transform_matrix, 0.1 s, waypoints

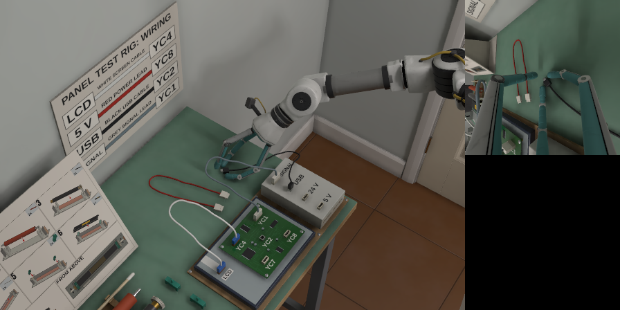R 701 -215 19, 51 49 -71, -51 -49 -71, 28, tips 0 -19 199, 17 9 199, -20 12 199. Base. Camera 172 761 1437, 29 -56 -78, -89 -46 0
matrix: 0.691 -0.511 0.511 0.701 -0.723 -0.486 0.491 -0.215 -0.002 -0.709 -0.705 0.019; gripper: 0.028; thumb: 0.000 -0.019 0.199; index: 0.017 0.009 0.199; middle: -0.020 0.012 0.199
base: 0.000 0.000 0.000

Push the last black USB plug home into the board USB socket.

matrix: 0.590 -0.555 0.587 0.695 -0.807 -0.406 0.428 -0.219 0.001 -0.726 -0.688 0.018; gripper: 0.030; index: 0.017 0.010 0.200; middle: -0.021 0.014 0.200
